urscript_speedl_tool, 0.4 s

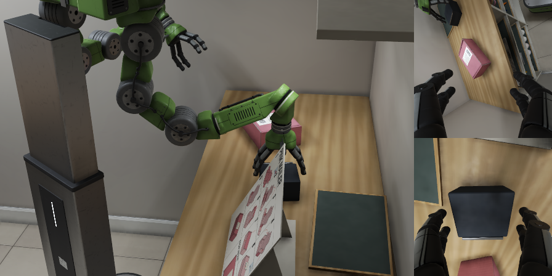R 200 979 1573, 0 99 11, -100 0 0, 126, tips 18 -74 147, 18 74 147, -18 74 147, -18 -74 146. L -78 816 2136, 60 70 -40, -54 72 44, 110, tips 18 63 146, 18 -63 147, -18 -62 146, -18 62 146. Base. Camera 1931, -1 48 88, 100 3 0

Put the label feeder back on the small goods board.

speedl(in_tool([0.003, -0.001, 0.024, 0.00, 0.00, 0.00]), a=5) # right
rq_move(0) # right
set_thumb([0.000, 0.000, 0.000]) # right
set_index([0.000, 0.000, 0.000]) # right
set_middle([0.000, 0.000, 0.000]) # right
set_ring([0.000, 0.000, 0.000]) # right
speedl(in_tool([0.000, 0.000, 0.000, 0.00, 0.00, 0.00]), a=5) # left
rq_move(34) # left
set_thumb([0.000, 0.000, 0.000]) # left
set_index([0.000, 0.000, 0.000]) # left
set_middle([0.000, 0.000, 0.000]) # left
set_ring([0.000, 0.000, 0.000]) # left
set_base([0.000, 0.000, 0.000])
